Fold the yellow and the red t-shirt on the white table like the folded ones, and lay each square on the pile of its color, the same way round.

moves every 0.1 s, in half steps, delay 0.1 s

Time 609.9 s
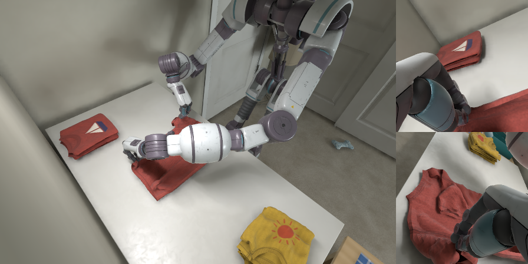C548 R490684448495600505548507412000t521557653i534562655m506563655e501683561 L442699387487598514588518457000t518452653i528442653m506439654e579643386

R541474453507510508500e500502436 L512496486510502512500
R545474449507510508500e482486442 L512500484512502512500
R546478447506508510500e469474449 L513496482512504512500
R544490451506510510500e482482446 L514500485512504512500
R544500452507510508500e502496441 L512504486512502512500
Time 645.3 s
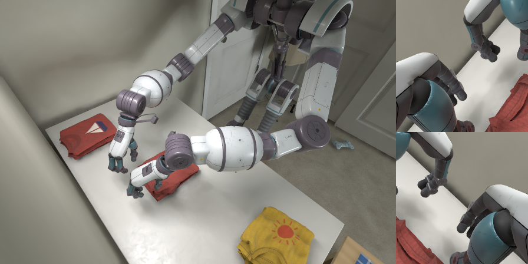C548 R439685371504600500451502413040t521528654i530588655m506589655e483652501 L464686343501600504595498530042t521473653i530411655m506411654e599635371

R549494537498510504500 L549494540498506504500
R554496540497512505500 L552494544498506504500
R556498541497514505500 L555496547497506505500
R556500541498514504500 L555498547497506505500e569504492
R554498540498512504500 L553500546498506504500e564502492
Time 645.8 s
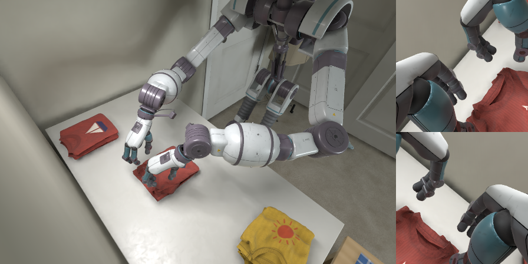C548 R452684381499600496442497419043t521527654i530590655m506590655e487663513 L476684353496600501597503525043t521474653i530410655m506410654e617639368

R554498540497512505500 L551498545498506504500e561502494
R557506543500512504500 L554506549498508504500
R558506546498512504500 L555502552498508504500
R563510549498510504500e522534542 L559508556500506504500
R566518552498510504500e524534545 L562516560500506504500
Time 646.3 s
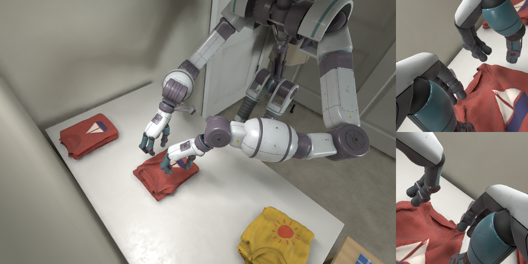C548 R467683392495600493433491427043t521527654i530590655m506590655e493673523 L490685366492600498598508519043t521474653i530410655m506410654e634640367

R564520551498510504500 L560518559500506504500
R556526545499508502500 L553522551501506503500
R547532536499508502500 L546530543501506503500
R530534521499508502500 L529534528501506503500
R515540510499506502500 L514538516501504503500
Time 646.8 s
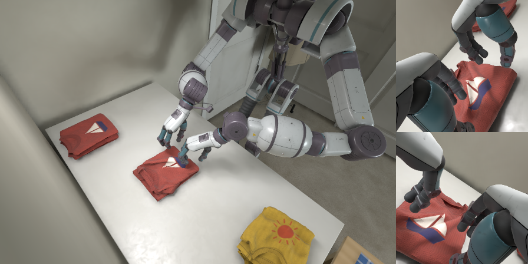C548 R482689405491599491427487433043t521527654i530590655m506590655e501682535 L505690381488599497598513514043t521474653i530410655m506410654e651642369

R504548502 L505548504501502503500
R500560500e510510516 L500558500e503514508
R496556498e506506514 L496558498
R496548498e508506511 L495548497
R499534497e508504506 L496534498
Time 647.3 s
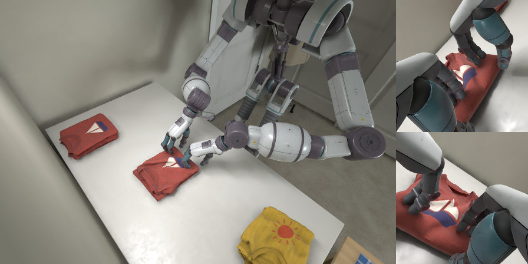C548 R484702406490599491425486435043t521527654i530590655m506590655e505686540 L507703383486599498598514512043t521474653i530410655m506410654e653646372

R499522497 L499522497
R500508500 L501510498
hold
R500506500
Rt500498500
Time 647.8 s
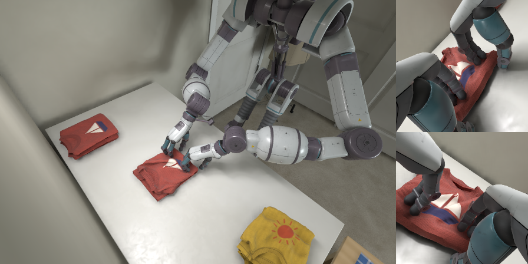C548 R483707405490599490425486435042t521527653i530590655m506590655e506686541 L507708382486599498598514512043t521473653i530410655m506410654e653648373

Lt500501501i501501500
Rt500503500i500498500m500498500 Lt500499500i500502500m500502500
R498506499t500505500i500495500m500495500 L498504499t500496500i500505500m500505500
R496506498m500495500 L496504498t500495500i500505500
R495506496t500505500i500495500m500495500 L495504497i500505500m500505500
R495504496t500504500i500494500m500495500 L495504497t500496500i500505500m500505500
R495504497t500504500m500495500 L494504499t500496500i500505500m500505500
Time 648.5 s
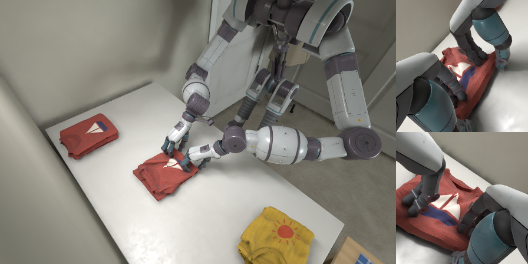C548 R483707405490599490425486435034t521531653i530586655m506585655e506686540 L506708382486599498598514512034t521469653i530414655m506415654e652648373

R495504497t500504500i500494500m500495500 Li500506500m500505500
Rt500504500i500494500m500495500 L496504498t500496500i500506500m500505500
R497504496t500505500i500494500m500495500 L496504498t500496500i500506500m500505500
R497506496t500505500i500493500m500494500 L496504500t500496500i500507499m500505500
R496506498t500505500i500492500m500494500 L496504498t500496500i500507499m500505500
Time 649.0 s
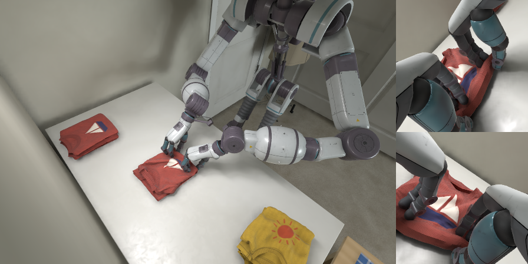C548 R482707404489599490425486435019t521538653i530578655m506578655e506686540 L505708382485599498598515512021t521463653i530422655m506422655e651648373

R496506498t500505500i500492499m500494500 L496504498t500496500i500507500m500505500
R496506498t500505500i500490499m500494500 L496504498t500496500m500506500
Rt500506500i500495499m500494500 Lt500495500i500507500m500506500
Rt500502499m500493499 Lt500495500i500508499m500506500
R500508500m500493499 L500506500t500494500i500509499m500506500
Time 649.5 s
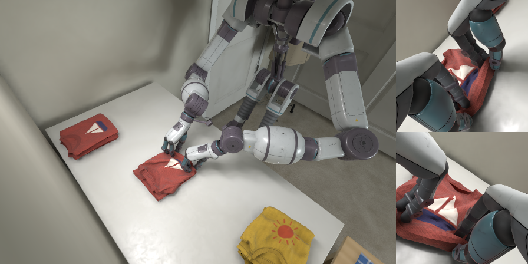C548 R481707404489599490425485435009t521542654i530571656m505570656e505686539 L504708382485599498598515512009t522458654i530429656m506429655e650649373

Ri500498499m500493499 Lt500494500i500505499m500507499
Rt502513497i500491497m501496498 Lt499492499i500503499m500502499
Rt503523493i500485495m501494496 Lt500491498i500508498m501505498
Rt503530490i499481493m501492495 Lt501481494i499515495m501508497
Lt502473490i498522492m501512495
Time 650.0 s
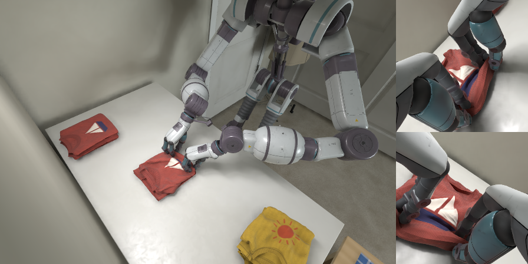C548 R481707404489599490425486435005t521543653i530569655m506567655e505686539 L503708382485599498598515512004t522456655i530432656m505432656e650649373

Rt503528490 Lt503470488i498522491m501513494
Ri500481492 Li500522491
Lt503469488
hold
R500502500t503528489 L503502499
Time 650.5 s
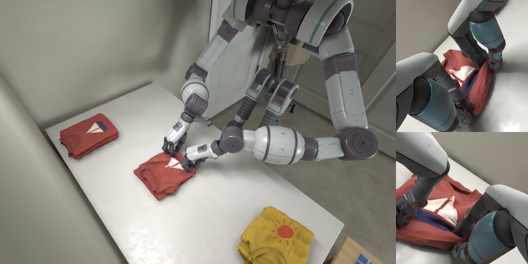C548 R481707404489599490425486435003t522544654i531568655m506567655e505686539 L503708382485599498598515512000t522456654i532436655m506433656e650649373

R499496497499500502500 L501496498500500500500
R497486496498500504500 L497486496496500503500
R495474496495500506500 L496474494495500506500
R495464496494500508500 L496464494495500506500
R497464496495500506500 L497464496493500505500
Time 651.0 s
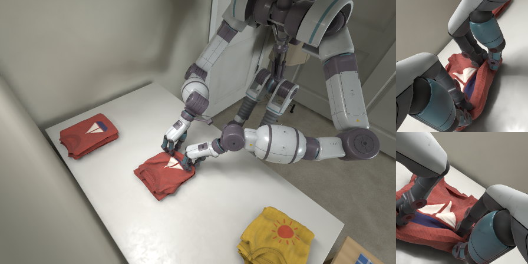C548 R480702403486598487426481436003t522544653i532568655m506567655e505686539 L503704381482598495598518511000t522456654i532437655m506434655e651648373

R495464496495500506500e489494499 L496464498493500505500
R494466495493500505500e488494501 L495466496495500506500
R495470496495500506500e491496500 L495470496495500506500
R497476496496500505500 L497476496496500505500
R498486499 L499486497496500503500
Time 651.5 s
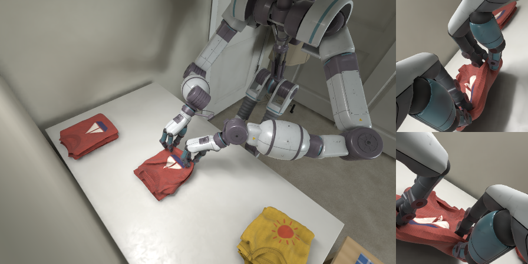C548 R479693401480596482427474437003t522544653i532568655m506567655e503684538 L501694380477597490597524510000t522456654i532437655m506434655e652647372

R498494499499500502500
hold
R500502500
hold
hold
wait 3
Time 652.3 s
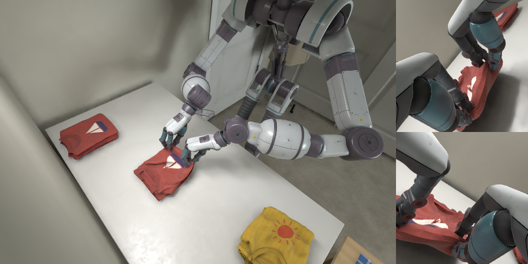C548 R479692401480596482427473437003t522544653i532568655m506567655e503684538 L501693379476597489596525510000t522456654i532437655m506434655e652647372

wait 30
R496494498 L498494499499500502500
R494486495497500501500 L495486496
R489472490496500505500 L489472490498500504500
R483462485495500506500 L482460482495500506500
R477450478494500508500 L477450480492500507500
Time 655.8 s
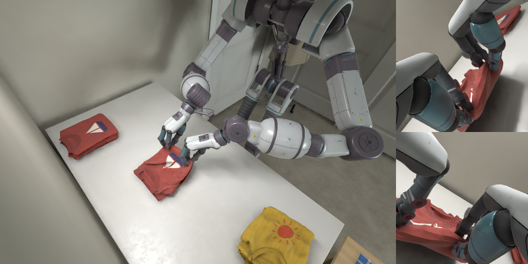C548 R477688400477595480428470438003t522544653i532568655m506567655e502683537 L499689378474596488596527510000t522456654i532437655m506434655e652646372

R472442475492500507500e478480476 L474444476492500507500
R469438473492500507500e476476477 L470440474491500509500
R469440473491500509500e478478476 L469438473493500510500
R469442473491500509500 L469442473494500508500
R467442472493500510500m501491496 L468442471492500507500
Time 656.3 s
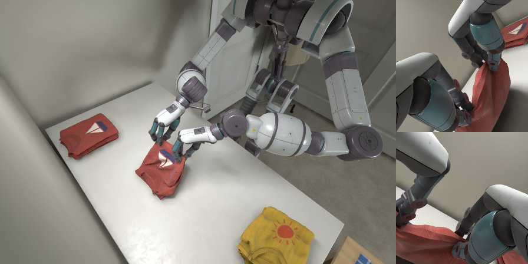C548 R469672392471592473430460440003t522545653i532568655m506567655e497678531 L491673371467592481593535507000t522456654i532437655m506434655e647643369

R464440469494500508500 L466442470491500509500
R464444469492500507500 L465444467491500509500e472480489
R464446469492500507500 L462444468494500508500
R464442469492500507500e477470473 L462444468494500508500
R462442473492500507500 L465444472492500507500
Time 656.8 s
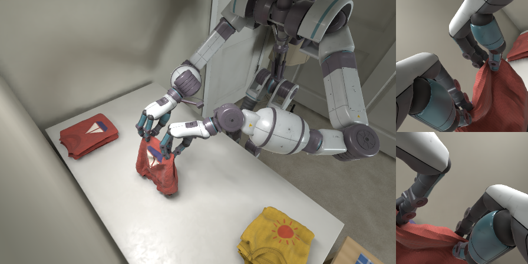C548 R460658385465588468433453443003t522545653i532568655m506567655e492672523 L482659363461589475591541505000t522456654i532437655m506434655e640638366

R463442475494500508500 L466442474492500507500
R465440481494500508500 L465440481495500506500
R466440483495500506500 L466440483495500506500
R470446489494500504500 L470446489496500505500
R474454494496500505500e479476492 L477456493496500505500
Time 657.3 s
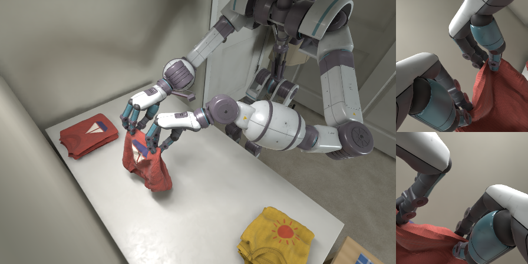C548 R449640378459584463436445446003t522545653i532568655m506567655e487664516 L472641356456584470588547502000t522456654i532437655m506434655e630634364

R481468497 L484468497
R489478499 L490480497
R496490500497500501500 L496490500499500502500
hold
hold
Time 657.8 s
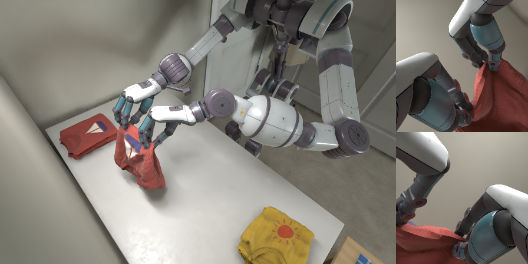C548 R445634377458582461437443447003t522545653i532568655m506567655e483660514 L468635355454583469587549501000t522456654i532437655m506434655e626632364

hold
R500500500
hold
hold
hold
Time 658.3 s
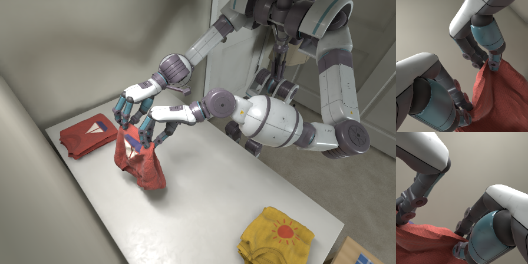C548 R445634377458582461437443447003t522545653i532568655m506567655e484661514 L468635355454583469587549501000t522455654i532437655m506434655e626632364

hold
hold
hold
hold
hold
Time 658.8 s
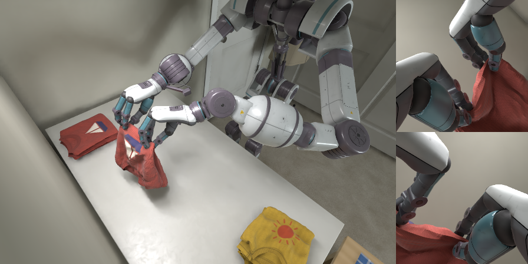C548 R445634377458582461437443447003t522545653i532568655m506567655e484661514 L468635355454583469587549501000t522455654i532437655m506434655e626632364

hold
hold
hold
hold
hold
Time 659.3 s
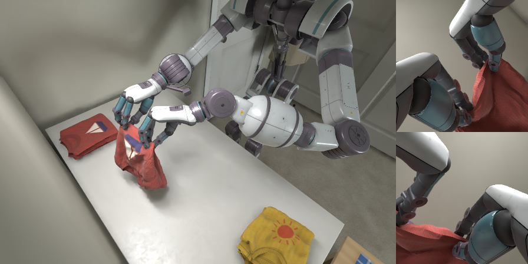C548 R445634377458582461437443447003t522545653i532568655m506567655e484661514 L468635355454583469587549501000t522455654i532437655m506434655e626632364

hold
hold
Re512508495
Re535526484
R503500499e553538473
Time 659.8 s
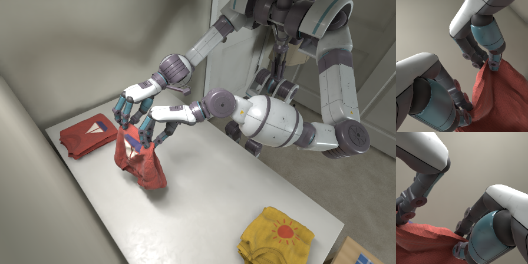C548 R445634377458582461437443447003t522545653i532568655m506567655e485661514 L468635355454583469587549501000t522455654i532437655m506434655e626632364

Re560542469
R501498498e562538466 L501500498
Re564534465
Re567530464
Re563526467
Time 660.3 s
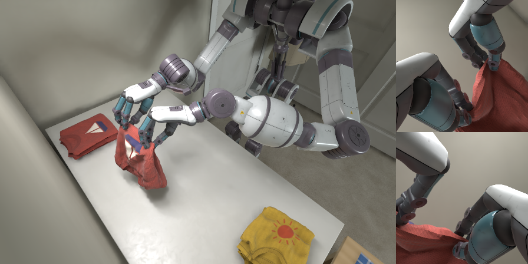C548 R445634377458582461437443447003t522545653i532568655m506567655e500671505 L468635355454583469587549501000t522455654i532437655m506434655e626632364

Re542516478
hold
hold
hold
hold
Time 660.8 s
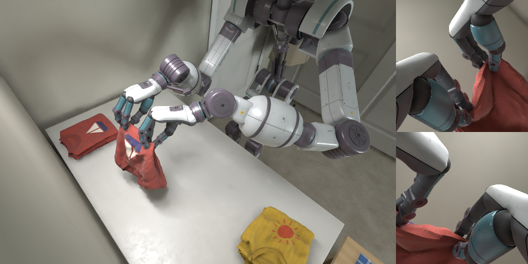C548 R445634377458582461437443447003t522545653i532568655m506567655e509675501 L468635355454583469587549501000t522456654i532437655m506434655e626632364

hold
hold
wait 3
R498500504e489498508 L496500503
R495500506e479494516 L495498506
R486498511e472492522 L488498510
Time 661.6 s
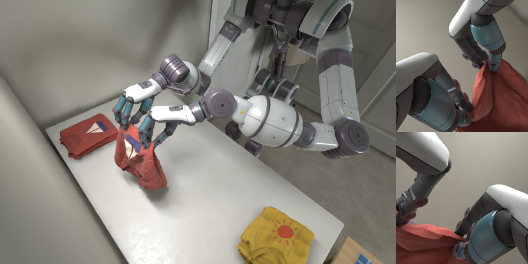C548 R445634377457582462437443447003t522545653i532568655m506567655e508674501 L468635356454583469587549501000t522455654i532437655m506434655e626632364

R481498515499498502500e466492528 L481498515497500501500
R477500520e455490538 L474500521
R468498524497500501500e445482549 L470500525499500502500
R460496532497500501500e442478554 L464496529498500504500
R456498536497500501500e455486551 L456498534
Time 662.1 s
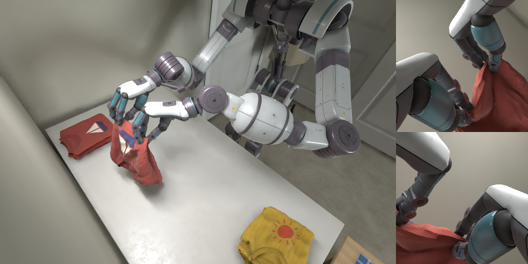C548 R439633382456581460438441448003t522545653i532568655m506567655e497671510 L461635361453582468587550501000t521455654i532437655m506434655e620634365

R450500538497500501500 L451500536497500501500
R447498536496500503500 L448496537496500503500
R446498538498500504500 L448498537496500503500e446508520
R447500536498500504500 L448502537496498503500e447508521
R445498535496500503500 L447496536496500505500
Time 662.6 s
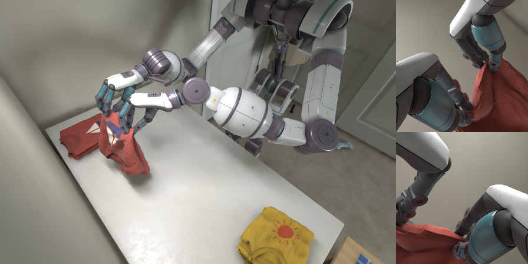C548 R425633392455579459439439449003t522545653i532568655m506567655e489669522 L448635370451581466586551500000t521455654i532437655m506434655e606637370

R445502535496500503500 L445500535
R445500535496500503500 L446500533498500504500
R446498533496500503500 L446500533498500504500
R445500535498500504500 L446500533496500505500
R446500533498500504500e477488538 L446498533
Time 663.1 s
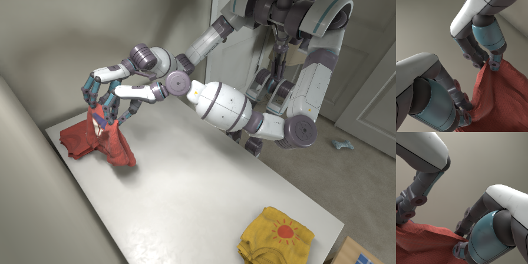C548 R410633401453577457441436451003t522545653i532568655m506567655e484668531 L433634379449578465584554498000t521455654i532437655m506434655e591639377

R444500533496500503500 L446498533496500503500
R444500533496500503500 L444498533496500503500e450498529
R444500533496500503500 L445500531496500505500e451498532
R443500530496500505500 L443500530e450498533
R441502529 L443502530497500505500e449498535
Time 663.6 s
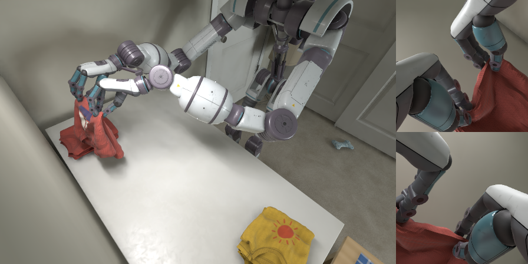C548 R395633410451575455443433452003t522545653i532568655m506567655e479664539 L417634388447576462583556497000t521455654i532437655m506434655e577639385

R439502528496500503500 L442502527
R438500527496500505500t503527490 L440502526496500505500
R438504525 L438502525
R439502524496500503500 L439504524496500503500
R438500521496500505500 L438500521496500505500
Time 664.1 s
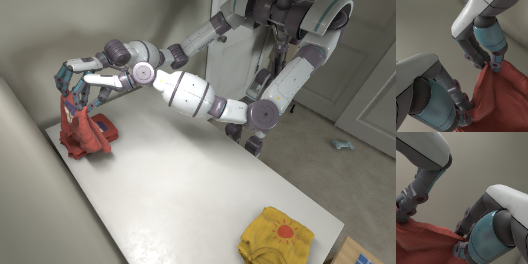C548 R378634417449572453444431454002t522545653i532568655m506567655e475660545 L401635395445573460581558495000t521455654i532437655m506434655e563637395

R439506519497500505500 L438504521496500505500
R439504519496500505500 L439504519497500505500
R440502517 L440504517497500505500e452478543
R439504515496500503500 L441508516496500505500e454466535
R441504511496500505500 L441506511496500505500e455456532
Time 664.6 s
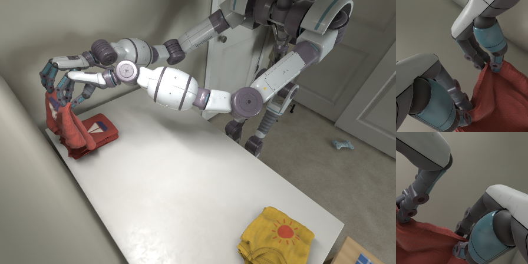C548 R362635422447569451447428456002t522545653i532568655m506567655e470654547 L384636400443570458579561494000t521455654i532437655m506434655e550633408

R445508508496500505500 L446510505496500505500e458456531
R454510504497500505500 L453510501e464460529
R460508500497500505500 L460510500498500504500e466462528
R467510499 L467510499498500504500e471470528
R474502498496500503500 L474504498e477474524
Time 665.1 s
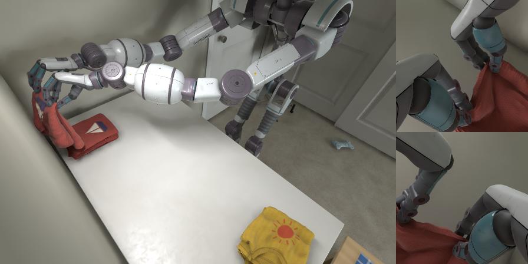C548 R349637423444566449450425458002t522545653i532568655m506567655e466648545 L372638401441567456577563492000t521455654i532437655m506434655e539622416

R484504501 L484506501e485482517
R491504500 L492502498499500502500e491488509
L496500498e496492503
Le498498499
R500502500
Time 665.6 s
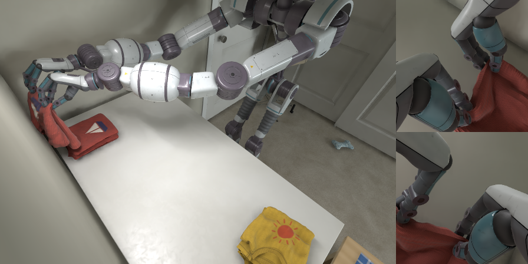C548 R345638423444564448450423459002t522545653i532568655m506567655e465645544 L367639401439566455576564491000t521455654i532437655m506434655e535617420

hold
hold
hold
hold
R502500501
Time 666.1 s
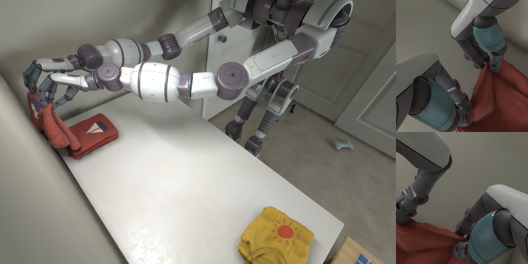C548 R345638423444564448450423459002t522545653i532568655m506567655e465645544 L367639401439566455576564492000t521455654i532437655m506434655e535617420

hold
hold
hold
hold
R500500500
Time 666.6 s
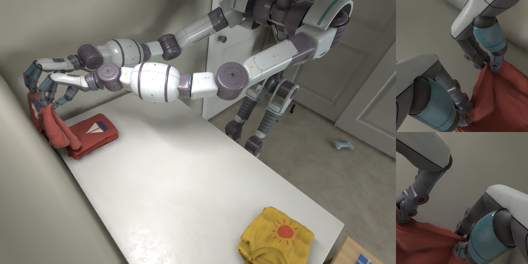C548 R345638423444564448450423459002t522545653i532568655m506567655e465646544 L367639401439566455576564491000t521455654i532437655m506434655e535617420

hold
hold
hold
hold
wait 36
Re508510488
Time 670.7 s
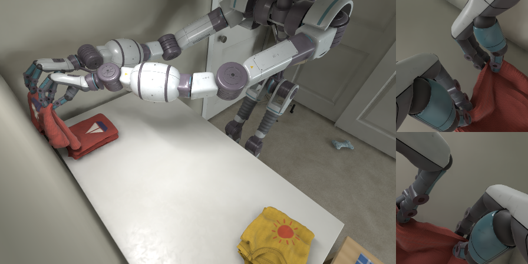C548 R345638423444564448450423459002t522545653i532568655m506567655e465646544 L367639401439566455576564491000t521455654i532437655m506434655e535617420

Re516520477
Re519524471
Re519524469
Re521524466
hold
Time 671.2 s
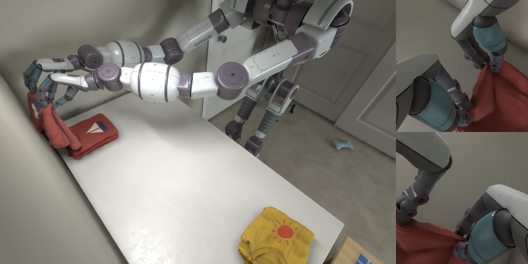C548 R345638423444564448450424459002t522545653i532568655m506567655e468650538 L368639401440566455576564492000t521455654i532437655m506434655e535617420

hold
hold
hold
hold
hold
hold
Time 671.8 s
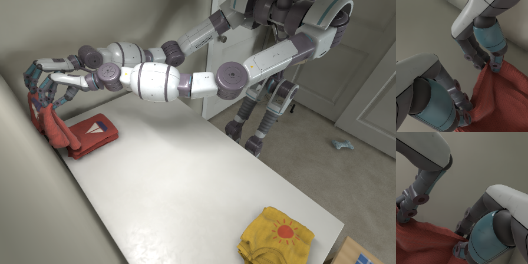C548 R345638423444564448450423459002t522545653i532568655m506567655e470652536 L367639401439566455576564491000t521455654i532437655m506434655e535617420

hold
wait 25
R498502499500502500500 L498502499
R496506498 L495504497498502499500
R495510496499504502500 L490510493498504499500e490484506
R493516496499506502500 L486516488499506502500e488480512
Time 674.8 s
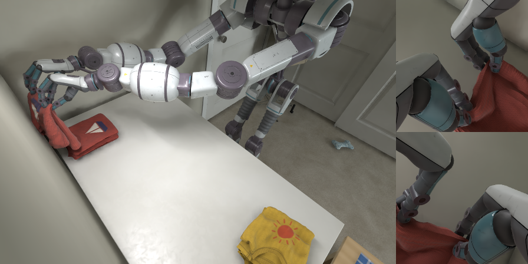C548 R344639423443564449450423460002t522545653i532568655m506567655e470652535 L367640400439566456576564490000t521455654i532437655m506434655e534616421

R494526495499508502500 L486522488499508502500e487484518
R495530497499510502500 L488528492499510502500e487490522
R498538499499506502500m500490495 L494536499e490502524
R502542505 L501544503e497514516
R513534515500500500500 L511536514501500498500e511518487
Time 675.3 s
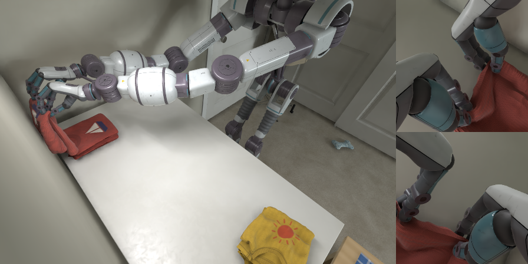C548 R343647422439563452449422463002t521545653i532568655m506567655e475656528 L364647398436565459575565485000t521455654i532437655m506434655e531614426

R524524523502498496500 L522526524502498496500e525514459
R534514530504498497500 L534516530e535512442
R540512533504498497500 L545516535504498497500e539518439
R538520532504498497500 L543520535504498495500
R532520531502498496500 L535520533
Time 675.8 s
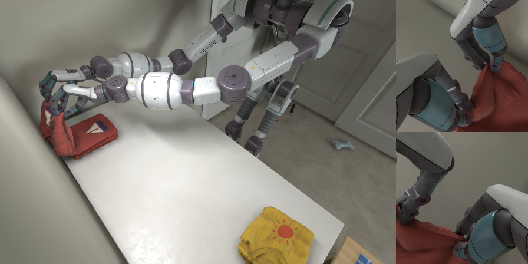C548 R351653429441566452447425461002t521545653i532568655m506567655e480664536 L372654406438567459576564488000t521455654i532437655m506434655e537618416

R528528529503498495500 L532526531503500495500
R527532527 L531532528503500495500
R529530523504498497500 L530530526504498495500
R529534523504498495500 L531532524
R528534525 L528532525502500496500e517516488
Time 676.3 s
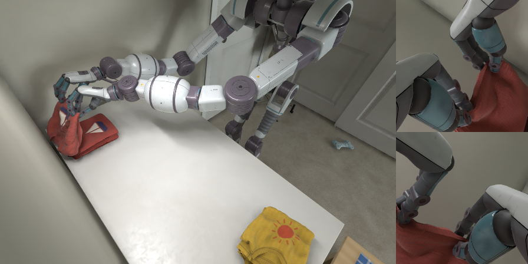C548 R359661437444569454445427458002t521545653i532568655m506567655e485671546 L381662414441570460579561491000t521455654i532437655m506434655e544625409

R526534524502500496500 L527534527503500495500e514514489
R524536523504498495500 L526534524504498495500e515516492
R524536523504498495500 L527538522504498495500
R524536523 L524536523
R525536521502498496500 L524536523503500495500
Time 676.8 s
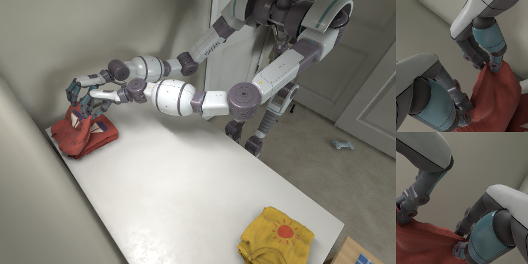C548 R366671443447572455443431456002t521545653i532568655m506567655e490676554 L388671420444573462581559493000t521455654i532437655m506434655e548630407

R523538520504498495500 L527538522504498495500
R523536522504498495500e520514523 L525536521504498497500
R524540523e523516522 L525542521502498496500
R523538520502500496500 L524538523503500495500
R522536520504498497500 L523534522e512516499
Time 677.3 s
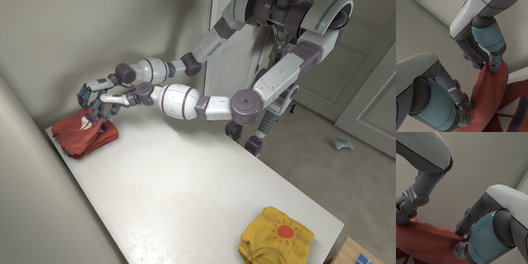C548 R373681449450575456442434453002t521545653i532568655m506567655e496680561 L395682427447576463583556496000t521455654i532437655m506434655e552637407

R522536520504498497500 L523536520504498497500e511518501
R518534518502498496500 L522534520504498497500
R515528514502498496500 L516528517502498496500
R512522512 L514522513
R511518510 L512518512501498498500
